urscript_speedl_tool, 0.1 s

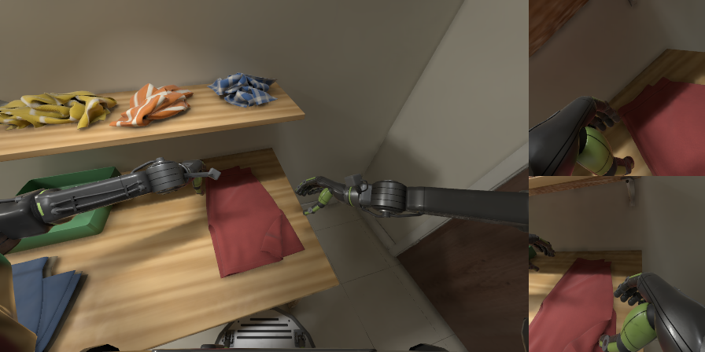R 121 449 327, -68 73 -9, -14 -1 99, 63, tips 15 8 124, 21 85 125, 4 86 125, -13 86 121, -28 88 109. L -218 462 412, -1 98 17, 9 17 -98, 58, tips 15 -10 124, 21 -83 125, 4 -83 125, -13 -83 122, -27 -86 109. Base. Head 0 46. Camera 603, 0 72 70, 100 0 0

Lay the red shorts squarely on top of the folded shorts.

speedl(in_tool([0.000, 0.000, 0.000, 0.00, 0.00, 0.00]), a=5) # right
rq_move(88) # right
set_thumb([0.000, 0.000, 0.000]) # right
set_index([0.000, 0.000, 0.000]) # right
set_middle([0.000, 0.000, 0.000]) # right
set_ring([0.000, 0.000, 0.000]) # right
set_little([0.000, 0.000, 0.000]) # right
speedl(in_tool([-0.004, -0.001, 0.002, 0.00, 0.00, 0.00]), a=5) # left
rq_move(101) # left
set_thumb([0.000, 0.000, 0.000]) # left
set_index([0.000, 0.000, 0.000]) # left
set_middle([0.000, 0.000, 0.000]) # left
set_ring([0.000, 0.000, 0.000]) # left
set_little([0.000, 0.000, 0.000]) # left
set_base([0.000, 0.000, 0.00])
set_head([0.00, 0.00])
